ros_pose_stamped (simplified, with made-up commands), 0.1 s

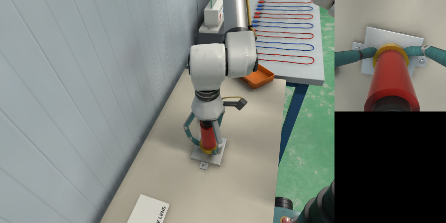R 400 -38 34, 0 0 -100, 38 93 0, 50, tips 0 -30 198, 27 16 199, -28 16 199. Camera 308 371 614, 32 -63 -71, -94 -31 -15
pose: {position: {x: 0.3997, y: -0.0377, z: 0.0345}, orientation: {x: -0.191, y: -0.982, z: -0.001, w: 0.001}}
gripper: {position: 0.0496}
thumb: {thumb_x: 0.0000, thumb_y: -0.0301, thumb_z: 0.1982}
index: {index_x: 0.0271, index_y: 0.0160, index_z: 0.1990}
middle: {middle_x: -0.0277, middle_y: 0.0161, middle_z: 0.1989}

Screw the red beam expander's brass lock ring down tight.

pose: {position: {x: 0.4002, y: -0.0366, z: 0.0345}, orientation: {x: -0.500, y: -0.866, z: -0.001, w: 0.001}}
gripper: {position: 0.0348}
thumb: {thumb_x: 0.0000, thumb_y: 0.0040, thumb_z: 0.1874}
index: {index_x: -0.0167, index_y: -0.0090, index_z: 0.1800}
middle: {middle_x: 0.0145, middle_y: -0.0106, middle_z: 0.1799}
